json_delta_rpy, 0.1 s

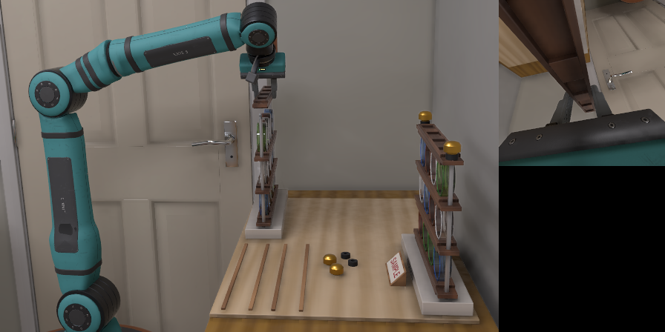R 528 192 349, -14 60 -79, -97 -23 0, 35. Camera 1047 -1423 560, -32 92 -23, 95 33 -3

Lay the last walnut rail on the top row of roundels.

{"arm": {"position": {"x": 0.1, "y": 0.0, "z": -1.2}, "grip": 0.01}}
